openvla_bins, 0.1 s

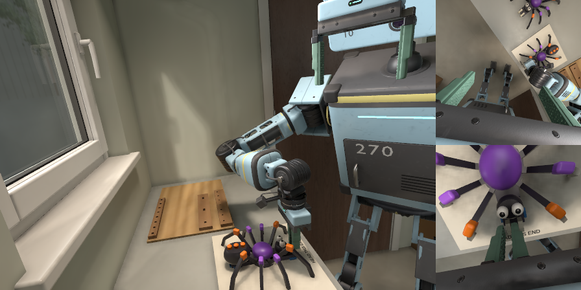R 217 276 653, 12 96 27, -11 -26 96, 12. L 234 -118 389, 12 96 27, -73 -10 67, 110. Base. Camera 1290, -12 -96 -27

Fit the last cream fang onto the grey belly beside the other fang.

126 112 123 128 128 128 27 128 128 128 128 128 128 255 128 128 128
